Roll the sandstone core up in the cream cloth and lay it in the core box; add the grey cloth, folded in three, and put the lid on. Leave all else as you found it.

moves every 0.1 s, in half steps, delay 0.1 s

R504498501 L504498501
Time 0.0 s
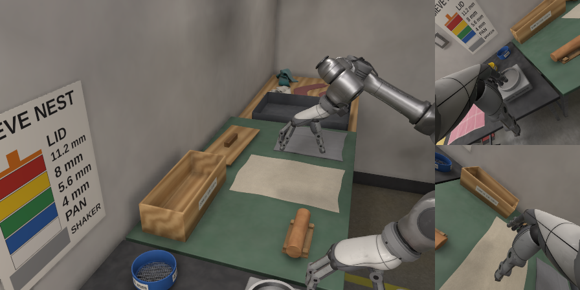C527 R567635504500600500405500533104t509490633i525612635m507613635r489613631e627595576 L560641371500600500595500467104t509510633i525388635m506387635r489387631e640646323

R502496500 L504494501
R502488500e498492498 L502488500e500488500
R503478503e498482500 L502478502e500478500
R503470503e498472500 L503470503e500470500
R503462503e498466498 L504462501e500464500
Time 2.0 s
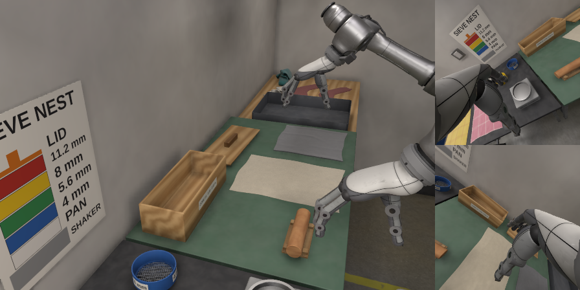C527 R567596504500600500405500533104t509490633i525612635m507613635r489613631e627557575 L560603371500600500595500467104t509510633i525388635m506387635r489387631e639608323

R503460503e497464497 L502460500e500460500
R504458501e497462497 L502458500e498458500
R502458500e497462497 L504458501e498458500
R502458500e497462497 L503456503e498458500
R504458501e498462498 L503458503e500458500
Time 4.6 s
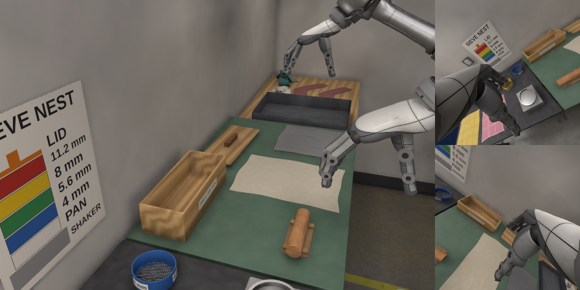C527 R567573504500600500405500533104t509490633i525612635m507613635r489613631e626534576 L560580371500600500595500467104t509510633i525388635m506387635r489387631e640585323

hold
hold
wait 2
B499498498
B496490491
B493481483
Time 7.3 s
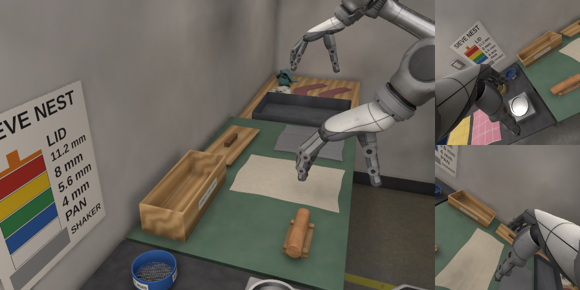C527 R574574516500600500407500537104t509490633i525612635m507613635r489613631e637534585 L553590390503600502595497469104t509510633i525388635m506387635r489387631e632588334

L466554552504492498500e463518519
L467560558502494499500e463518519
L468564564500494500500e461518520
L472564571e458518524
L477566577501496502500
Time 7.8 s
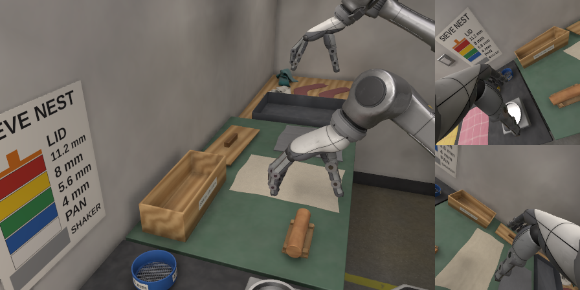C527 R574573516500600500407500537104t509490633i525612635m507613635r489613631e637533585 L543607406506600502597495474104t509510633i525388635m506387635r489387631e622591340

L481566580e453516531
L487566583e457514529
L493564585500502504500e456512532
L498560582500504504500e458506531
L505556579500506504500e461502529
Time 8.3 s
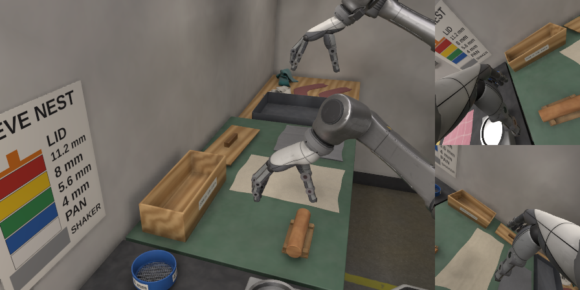C527 R574573516500600500407500537104t509490633i525612635m507613635r489613631e636533585 L539626428505600501597496475104t509510633i525388635m506387635r489387631e610593348

L510554576501506506500e464504530
L514548570500506504500e466504529
L519544562502506504500e469500527
L520540555502506504500e474496523
L520534546499508503500e476492519
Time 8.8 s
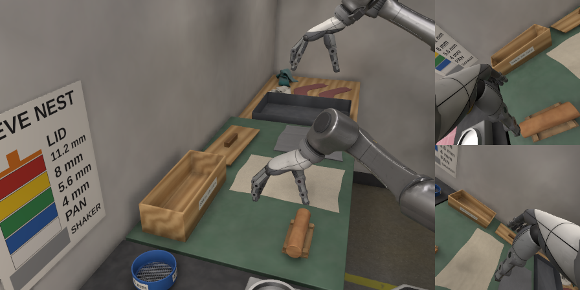C527 R574573516500600500407500537104t509490633i525612635m507613635r489613631e636533585 L541638445502600500595498470104t509510633i525388635m506387635r489387631e602593354

L519528537499508503500e480492517
L518522529e483494516
L514516522501504502500e487498514
L510510515e491500509
L509506509e494498505
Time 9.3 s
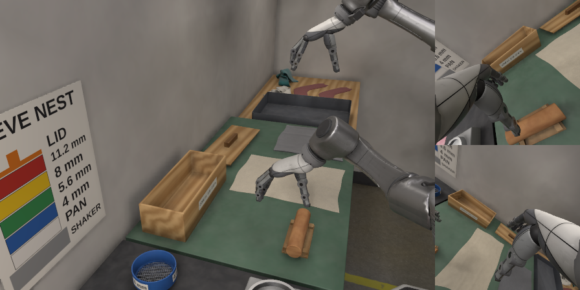C527 R574573516500600500407500537104t509490633i525612635m507613635r489613631e636533585 L545645453500600500594500465104t509510633i525388635m506387635r489387631e597591359

Le496498505
hold
hold
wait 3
L504496503
L505494502
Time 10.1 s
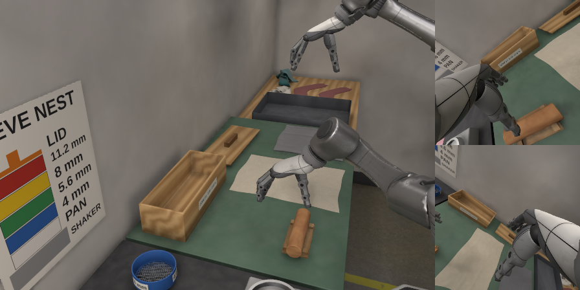C527 R574573516500600500407500537104t509490633i525612635m507613635r489613631e636533585 L546646454500600500594500465104t509510633i525388635m506387635r489387631e596590359

hold
hold
hold
R511522517t500503501i500497501m500497500r500497500 L503500501t500497501i500503501m500503500r500504500
R518550534t501507501i500493501m500493500r500493500 L507504501t501493501i500507501m500507500r500507500
R523570549t501510500i500490500m500490500r500490500 L510506502t502490500i500510500m500510500r500510500
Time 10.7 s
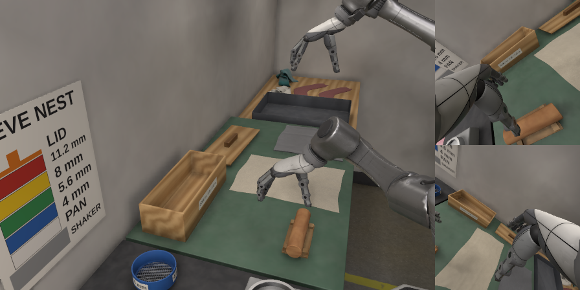C527 R575577518500600500407500537104t509491633i525611635m506611635r489611631e638536589 L546646454500600500594500465103t509509634i525389635m506389635r489389631e597591359

R526578554t502510500i500490499m500489500r500489500 L511506499t502490500i500510500m500511500r500510500
R527582556t502509499i500491499m500489500r500489500 L512508498t500499500i500499500m500501500r500505500
R526584554t501509500i500491500m500489500r500490500 L513510495t500486501i500507501m500506500r500504500
R526584554t502510500i500490500m500489500r500490500 L513512495t500497500i500503500m500502500
R526584554t502510500i500490500m500489500r500489500 L514512497t500499499i500501499m500504500r500502500
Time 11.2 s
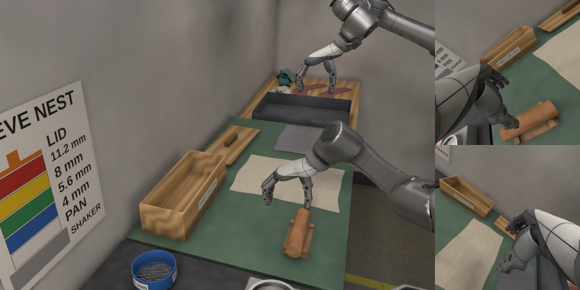C527 R581600533500600500407500537071t512507634i525594635m506594635r489594631e645549603 L549649453500600500594500465077t511494635i525401637m506400635r489400631e598592358

R527584556t502511500i500489500m500489500r500489500 L516514496t499504499i500500499r500501500
R527584556t502511500i500489500m500489500r500489500 L516514496t500493500i500502500m500504500
R527582556t502510500i500489500m500490500r500490500 L516514496t500499500i500500499m500501500
R527584556t501508500i500495500m500495500r500495500 L516514496t500501500i500501500
R526582554t500502500i500496500m500497500r500496500 L516514496i500499500
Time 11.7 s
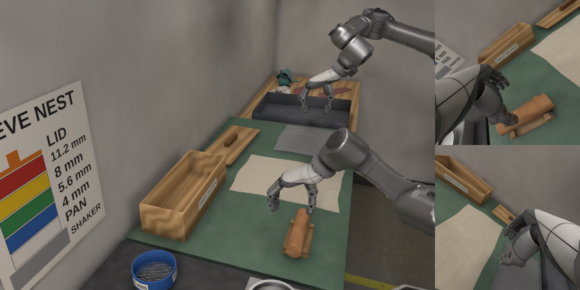C527 R587621547500600500407500537040t514522634i525578635m506578635r489579631e654559613 L552652452500600500594500465072t512491634i525403636m506404635r489401631e600594356

R526584554t500502500 L514512497m500499500
R529584550r500499500 L513512495
R533584541t500508499i500495499m500497499 L512510496i500501500
R538576521t500501500i501500500m500499500 L510508497
R544570502t500503500i500498500m500499500 L510508497
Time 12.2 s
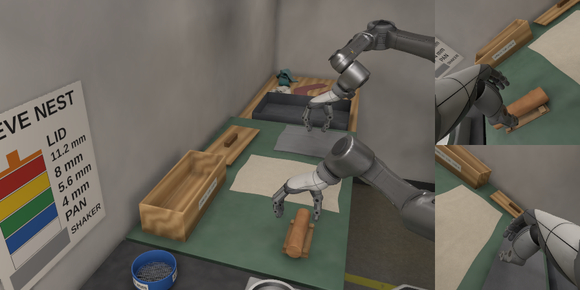C527 R595647561500600500407500537028t515529633i525572635m506574635r489575631e667574622 L555657451500600500594500465077t511495634i525402636m506403635r489401631e602596355

R542558489t499497501i500502501m500501501 L507506496
R536544488m500501500 L505504497
R520522492i500502500
R507506496
hold
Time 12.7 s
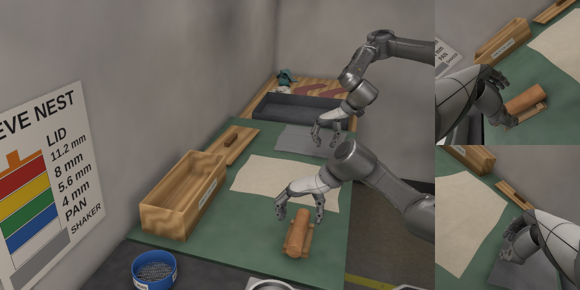C527 R603659559500600500407500537032t515527634i525574635m506575635r489575631e668580622 L556658450500600500594500465076t511495634i525403636m506403635r489401631e602597355

hold
hold
hold
R504496503
hold
hold
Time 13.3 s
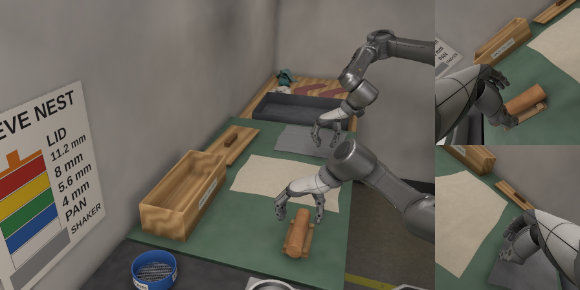C527 R603659559500600500407500537032t515527634i525575635m506575635r489575631e668580622 L556658450500600500594500465076t511495634i525403636m506403635r489401631e602597355

hold
L504516498t500497500i500503500m500503500r500504500
L504536495500502500500t501494500i500506500m500507500r500507500
L504546495t501491500i500509500m500510500r500510500
L504548498t502490500i500511500m500511500r500510500
L502540499t502490500i500511500m500511500r500511500
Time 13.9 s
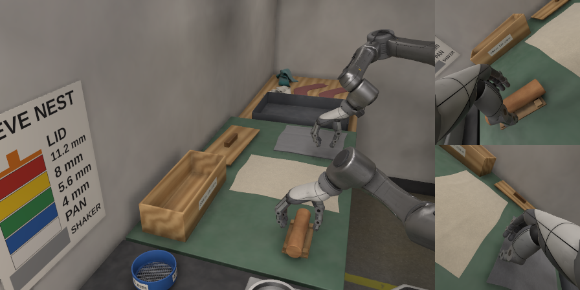C527 R603659559500600500407500537032t515527634i525575635m506575635r489575631e668580622 L557666449500600500593500464062t512488634i525410636m506411635r489410631e604603355

L503528501t502490500i500511500m500511500r500511500
L503514501t502491500i500511500m500511500r500511500
L503504501t501491500i500511500m500507500r500511500
L503502501t501491500i500506500m500500499r500505500
Lt500495499i500503499m500502499r500501500
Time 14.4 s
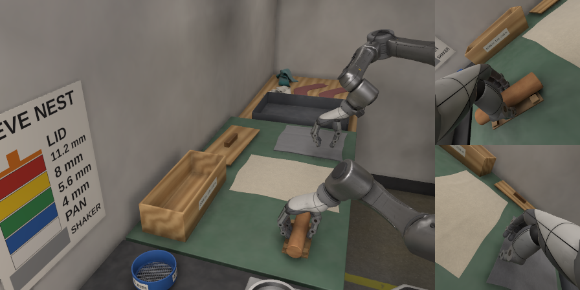C527 R603659559500600500407500537032t515527634i525575635m506575635r489575631e668580622 L556672450500600500593500464036t514478635i525426636m506425636r489425632e605606355

L504502498t501481495i499509497m500505498r500503499
Lt503470490i498516494m500509497r500505498
L502490499t503467489i498518494m500510497r500506498
L502476499t503467489i498520494m500511497
R504498500 L501460502t503468489r500505499
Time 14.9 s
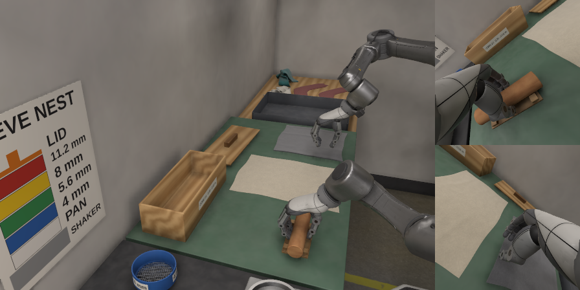C527 R603659559500600500407500537032t515527634i525575635m506575635r489575631e668580622 L557672449500600500593500464033t514475634i525426635m507425635r489425631e605606355

L503448501t503467489e488464499
L503448501t503467489
L503456501t503468489
L503474501t503468489i498519494
Lt503469490
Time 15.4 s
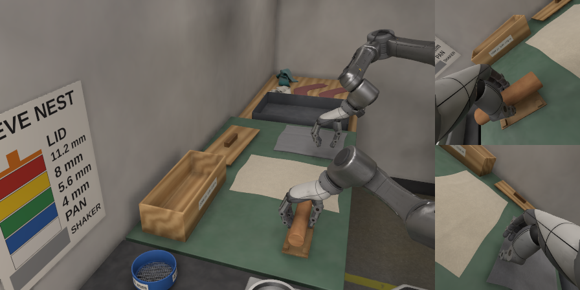C527 R604659559500600500407500537032t515527634i525575635m506575635r489575631e668580622 L557661449500600500593500464033t514475634i525426635m507426635r489425631e603598354

Lt503469490i498518495
Lt503469490
L503494505t502469490
L509494529t502470490
L516496557t502470491
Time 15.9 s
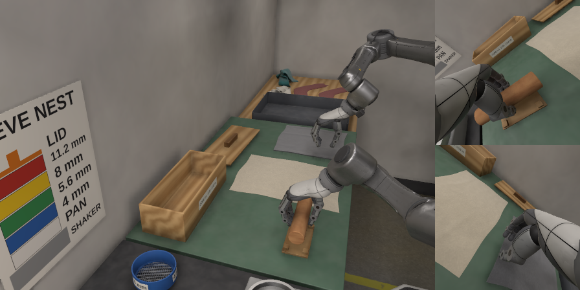C527 R603658559500600500407500537032t515527634i525575635m506575635r489575631e668580622 L557660450500600500593500464033t514475634i525426635m507426635r489425631e602600356

L523496583t502471491m499510497
L527494599t502471491i499517495e447556584
L527494603t502471491e446552596
L527494603500502500500t502471491e452548602
L529494602t502471491i498517495e460544605
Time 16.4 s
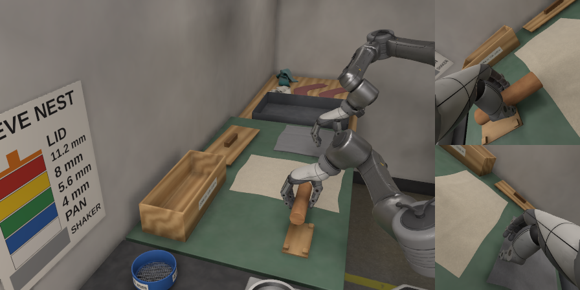C527 R603659559500600500407500537032t515527634i525575635m506575635r489575631e668580622 L562661472500600500593500464033t514475634i525426636m506426635r489425631e592612373

L528494601t502472491e465536606
L529496602t502472491e470530611
L529496602t502472491m500509497e474526611
L528496601t502471491e482520609
R502498499 L527496599t502471491e489516608
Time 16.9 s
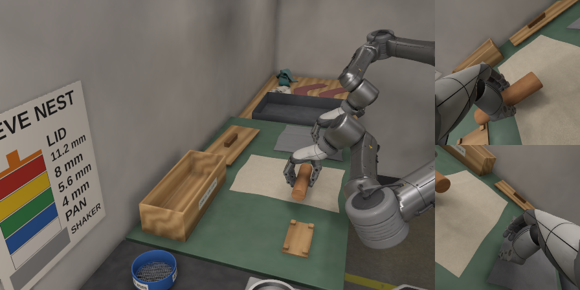C527 R603659560500600500407500537032t515527634i525575635m506575635r489575631e668580622 L569661503500600500593500463033t514475634i525426635m506426635r489425631e582623409

L524500593501502502500t502471491e496514599
L523512583t502471491e502514587
L515532551t502471491e511518551
L508548519t502471491e515524515
L502546499t502471491e512522496
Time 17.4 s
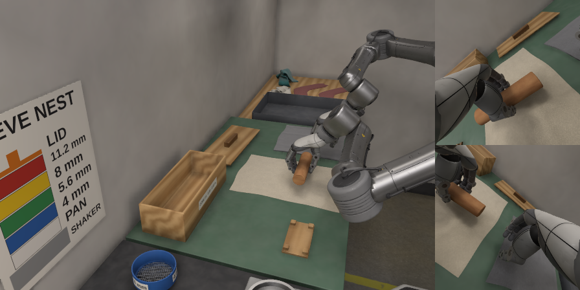C527 R604659560500600500407500537032t515527634i525575635m506575635r489575631e668580622 L574665524500600499593500463033t514475634i525426635m506426635r489425631e582626427

L499532494t502471491e510516493
L502514495t502471491e504506495
Lt502471491
Lt501471491m500510497
Lt501471491
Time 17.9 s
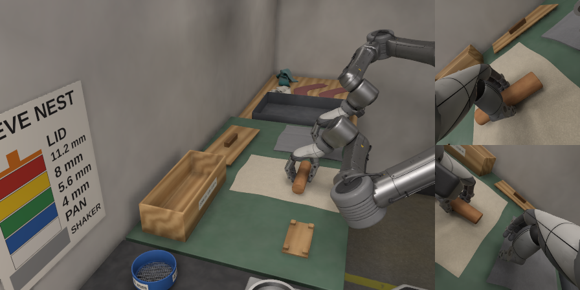C527 R603659560500600500407500537032t515527634i525575635m506575635r489575631e668580622 L575673524500600500593500462033t514475634i525426635m506426635r489425631e584630426

Lt501471491
Lt501471491
L500496496t501471491
Lt501471491
Lt501471491
Lt501471491
Lt501471491
Lt501471491i498516495
R502498495 L503498496t500485497i499508498m500505499r500502499
R502500487 Lt500501500i501500500m500501500r500501500
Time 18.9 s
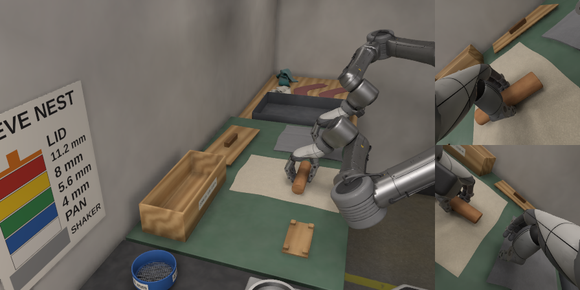C527 R604659560500600500407500537032t515527634i525575635m506575635r489575631e668580622 L574673523500600500593500463033t514475634i525426635m507426635r489425631e584630426

R503502480 Li500499500m500499500r500499500
R505504475 L501498497
R507506469 L501484497t500499500i500499500m500499500r500498500
R508508464 L501458497t500500499i500499500m500499500r500498500
R507508458 L507444483t500503500i500495500m500495500r500495500
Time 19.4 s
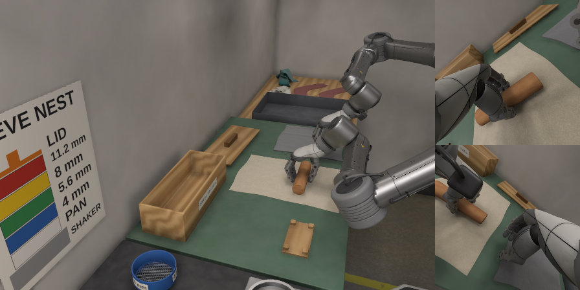C527 R604660554500600500407500537032t515527634i525575635m506575635r489575631e663584619 L574671523500600500593500463040t514479634i525423636m507424636r489423632e584629426

R509508457 L517444455t499505499i500492499m500492499r500493500
R509510457 L525464426t499504500i500494500m500494500e494486442
R507508458 L533490408t500501500e504496421
R506508461 L536506400e515504408
R506506468 L537512397e522504405
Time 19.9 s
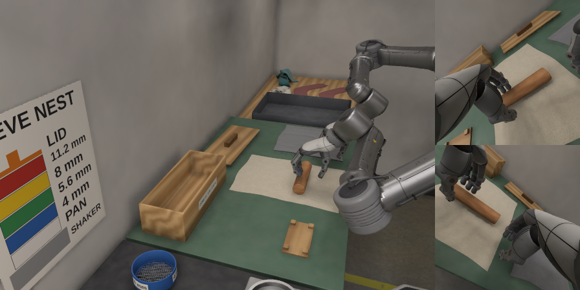C527 R606663543500600500407500537032t515527634i525575635m506575635r489575631e654590613 L580662507499600501593501463050t513483634i525417636m507417635r489416632e584627409

R506504477 L535510407
R506504481 L530508423
R503502489 L520506451
L509504479
L504502495
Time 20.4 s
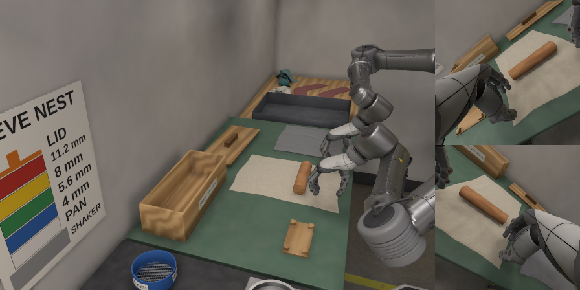C527 R607664538500600500407500537032t515527634i525575635m506575635r489575631e651592610 L587664487499600501593501462049t513482634i525417636m507417636r489416632e589627392

hold
hold
R504498498
hold
R503498496 L503498501
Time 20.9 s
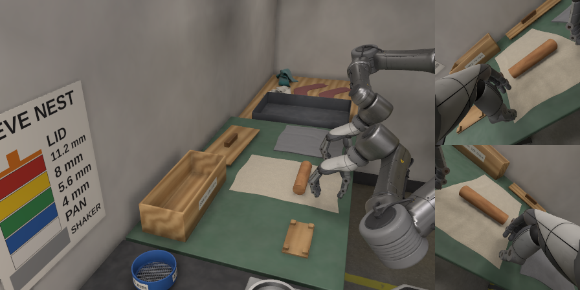C527 R607664538500600500407500537032t515527634i525575635m506575635r489575631e651592610 L587665487500600500593500463049t513482634i525417636m507417636r489416632e589627392

hold
hold
hold
R502508499501502502500 L503508501t501496500i500504500m500504500r500504500
R504516498499504503500 L500516500t501495501i500506500m500505500r500505500
R504518498 L500518500500502500500i500506500m500506500r500505500
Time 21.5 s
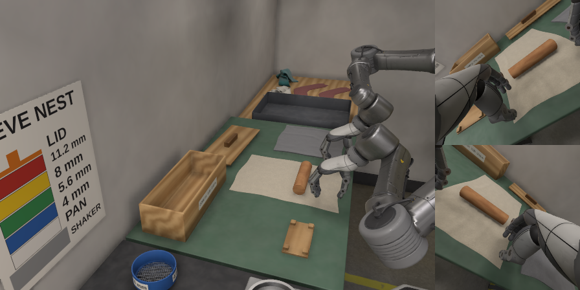C527 R607666537499600500407499538032t515527634i525575635m506575635r489575631e650594610 L587666487500600500593500463045t514480634i525419636m507419636r489418632e590628392

R502518499 L500518500t501496500i500505500m500505500r500506500
R501518497 L500518500t500498500i500502500m500501500
R501518497 L500518500t501492498i499505499m500502499
R502518499 L502516499t500499500i500501500m500501500
R503516501 L502516499t500498500i500502500
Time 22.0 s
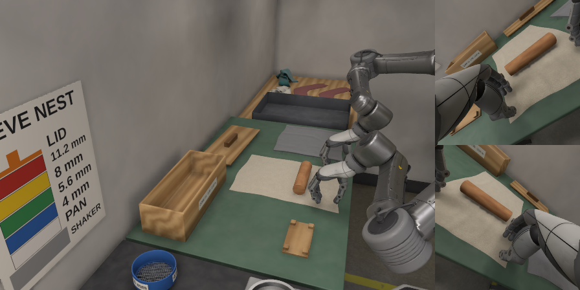C527 R607671537499600500408499539032t515527634i525575635m506575635r489575631e651598609 L587671487500600500592500462031t515473634i525426635m507424635r489425632e592630391

R503518501 L502518499t500495499i500503499m500502499e502500499
R502518499 L502518499t500500501i500499500m500501500
R502510499 L502510499t500501500
Lt499503501m500499501
Lt499505501i500497501
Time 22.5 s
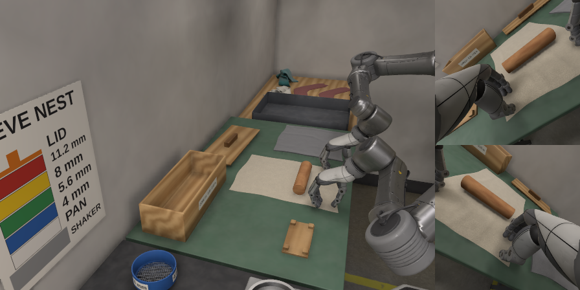C527 R607674537499600500408500538031t515528634i525575635m506575635r489575631e651599609 L587674487500600500592500462027t515470634i525427635m507426635r489425632e592630391

hold
Rt500501500i500499500m500499500r500498500 Lt500502500i500500501m500501500r500502500
Rt501504500i500495500m500495500r500495500 L500508500t500497500i500504500m500505500r500506500
R498508501r500495500 Li500505500
R495508503i500495500m500495500r500495500 L498508501i500505500m500505500r500506500
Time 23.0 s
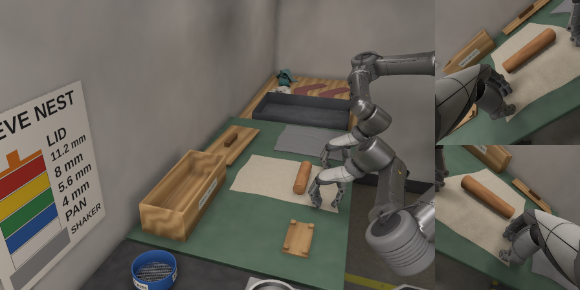C527 R607674537500600499408500538027t515528634i525572635m506571635r489571631e651599609 L587674488500600500592501462025t515470634i525430635m507429635r489430632e592630391

R495508503t501504500i500495500m500495500r500495500 L496508502t501496500i500505500m500505500r500506500
R495508503i500495500m500495500r500495500 L495508503i500505500m500505500r500506500
R493508504t501505500i500495500m500495500r500495500 L494508501t501496500i500505500m500505500r500506500
R494508505t501505500i500495500m500495500r500495500 L494508501t501496500i500505500m500505500r500506500
R496508505t501506500i500495500m500495500r500495500 L494508501t501495500i500505500m500505500r500506500
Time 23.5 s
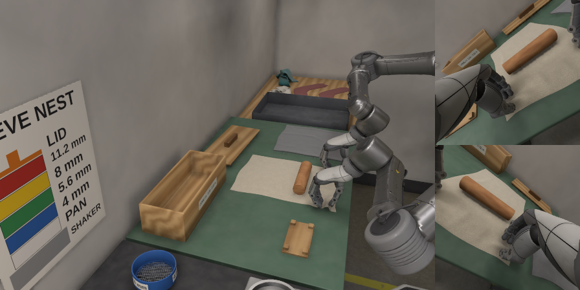C527 R606674537500600499408500538019t515530634i525565635m506565635r489565631e651599609 L585674488500600500592500462015t515468634i525437635m507436635r489438632e592630391

R496508505t501506500i500495500m500495500r500495500 L495508503t501495500i500505500m500505500r500506500
R494508505t501507500i500494500m500495500r500495500 L495510503t501495500i500505500m500505500r500506500
R493510504t501507500i500494500m500495500r500495500 L496510500t501494500i500505500m500505500r500506499
R495510503t501508500i500494500m500495500r500494500 L496510500t501493500i500505500m500505500
R496510505t502509499i500493499m500495500r500494500 L494510501t501492499i500505499m500506499
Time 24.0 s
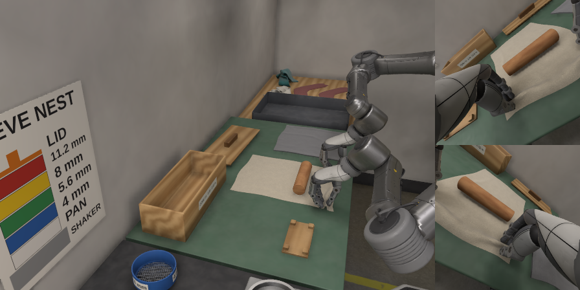C527 R604674538500600499408500538008t516533635i525558636m506557635r489557632e651598609 L584674489500600500592500462005t516465635i525444636m507443636r489447631e591630391

R496508505t502510499i500494499m500495500 L496508500t502491499i500504499m500505500r500501500
R496498502t502510499 L497498499t502491499
R498486501t501508499i499498499 L498486501
R495470503t502515495i497492497m500495498 L495468503t501496499i500501500
R489456506t503528488i495486493m499491495 L489456506500500500500t502484495i498508497m499505497
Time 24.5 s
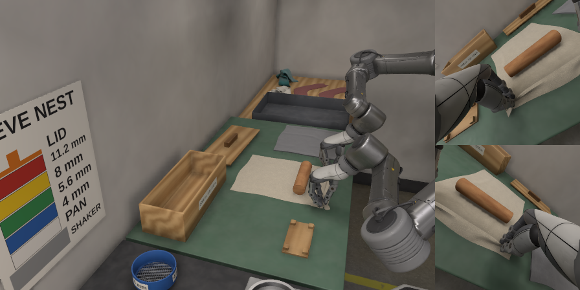C527 R602671539499600499408500539000t517540636i525553635m507553636r489552632e651596610 L582671489500600500592500462000t517460635i525447635m507447636r489449631e590628392

R472454512501500497500t505538481i494480490m499488493 L472454512498500496500t503471488i496515493m499509495e472464515
R452456521499500494500t505537482 L452456521497500495500t505463482i494519490m499511493e466456522
R438466528494500489500t505536482i492481491 L435466527495500491500t505464482e468456526
R433476531494500488500t504534483m502491495 L432476529496500488500t505464483i498522490e472460528
R432486529494500488500t504534483 L432486529496500488500t504465483i495521490
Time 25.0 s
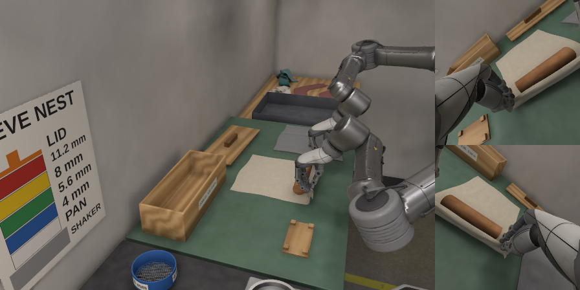C527 R589661544507600497408507539000t517543635i526553635m504549635r489550631e650586611 L569661495507600497592492462000t517458635i525446636m508447636r489449631e582618398

R433496528494500489500t504534483 L435496527496500488500t504465483
R435504527494500489500t504534483 L437504526496500488500t504465483
R440512527494500489500t504534483 L436510524494500489500t504465483
R441518526495500491500t504534483 L440516523495500491500t504465483
R447522523495500491500t504534483 L447520523498500492500t504465483
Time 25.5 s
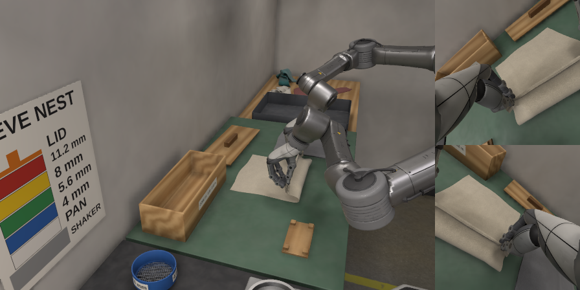C527 R572663552519598492410520538000t517543635i526553635m506550635r489551632e645586607 L551663502519598492590479462000t517458635i525447635m508448636r489449631e578613408

R455524521496500493500t504534483 L454524520498498492500t504465483
R460524519496500493500t504534483 L459524517496498493500t504465483
R464524517496500493500t504534483 L463524515496500493500t504465483
R469522514497500495500t504534483 L468522512497500495500t504465483e494496532
R483512507t504534483 L483512507t504465483
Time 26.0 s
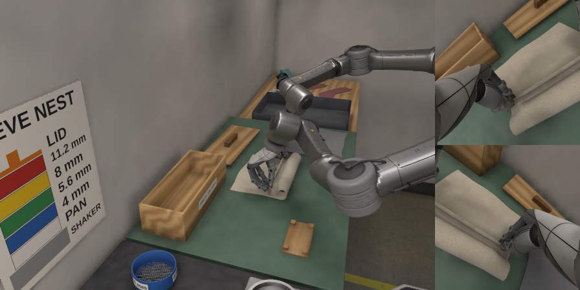C527 R560670557527596489412529537000t517543635i526553635m506550635r489551632e640591601 L540670507528595489588470464000t517458635i525447635m508447636r489449631e576613417

R496502502t504534483 L496502500t504465483
Rt504534483 Lt504465483
Rt504534483 Lt504465483
Rt504534483 Lt504465483
Rt504534483 Lt504465483
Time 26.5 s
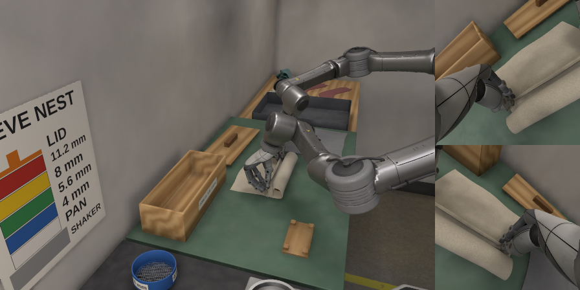C527 R559670557526596489411529537000t517543635i526553635m506550635r489551632e640592601 L539670507527596489589471464000t517458635i525447635m508447636r489449631e576613418

Rt504534483 Lt504465483
Rt504534483 Lt504465483
Rt504534483 Lt504465483
Rt504534483 Lt504465483
Rt504534483 Lt504466483i494519490m497511494
R500498500t503525489i495488495m500497497r500505500 L500498500t502479491i498507497m499499498r500490503
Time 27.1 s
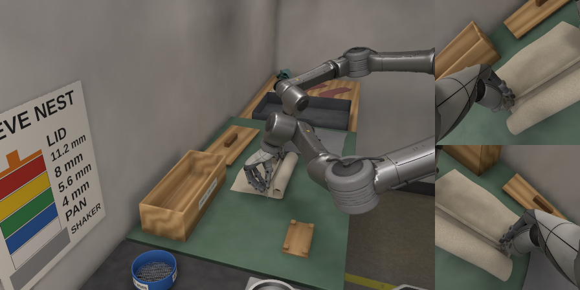C527 R559670557526596489411529537000t517543635i526553635m506550635r489551632e640592601 L539670507527596489589471464000t517458635i525447635m508447636r489449631e576613418

R498498501t500504496i498503499m501510499r500514501 L498498501t496512500i501476503m500473502r499472504
R498498501t498488500i499514500m501519501r500518500 L498498501t494535501i500457501m501453502r500454500
R498498501t497483500i500517499m501516500r500513500 L498498501t493542501i500459499m500462500r500465498
R498498501t497482501i500517499m500514500r500509499 L498498501t495532499i498479498m499481498
R498496501t499492501i500508500m500506500r500505500 L498496501i498490498m500492498r500492498
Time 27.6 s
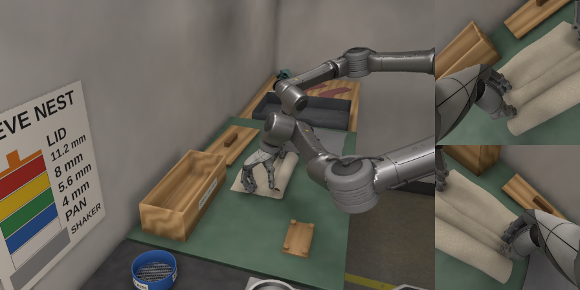C527 R558670557526596489411529537020t516532634i525569635m507568635r489569632e639592600 L538670507527596489588471464069t512490635i526405637m507405637r488405633e576612418

R500478500t500499500 L498478501
R501456497 L500456500
R504446491503500505500i500499500 L496446493501500502500
R510450481506500511500 L489450488502500504500
R513464473509500518500 L487464484503500505500
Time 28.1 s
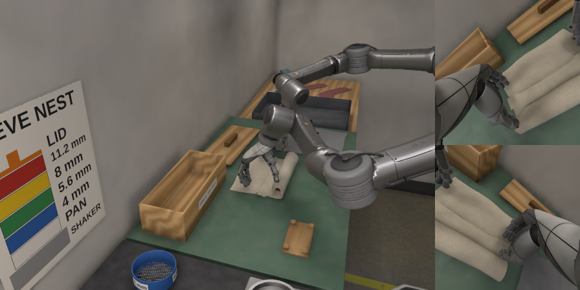C527 R558661556523597490411525537029t515529634i525573635m507573635r489573632e640586602 L536662507526596489589472464083t510499634i525399636m507400636r488399631e574608417

R516484467511500526500 L487480484504500507500
R519492463513500529500 L485492481503500510500
R522494459514500531500 L484494479504500512500
R523498458514500531500 L483496477506500511500
R522498459513500529500 L483496475506500511500
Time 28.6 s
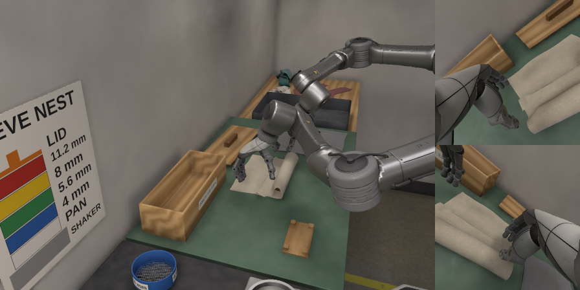C527 R561658548500600500408500539028t515529634i525573635m507573635r489573632e640583603 L532658503519598492591479463084t510499634i525399636m507400636r488399631e574607412

R522498459513500529500 L483496477504500512500
R522500459514500531500 L482496478503500510500
R522500459514500531500 L484496479505500509500e503496480
R521500458513500529500 L483496477506500511500
R522500455513500529500e444464437 L483494477506500511500
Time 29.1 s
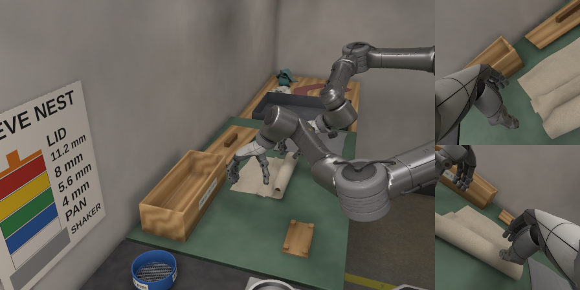C527 R566657537468594513413466536028t515529634i525573635m507573635r489573632e635589596 L526657496508600497592491462084t510499634i525399636m507400636r488399631e576607403

R521502458513500529500e413398390 L483494480503500510500
R516498469514502527500e421404379 L484496479502500508500
R513498477511502521500e447442399 L489498483504500507500
R510498488e471472436
R504498500504502503500e491492478 L503498501
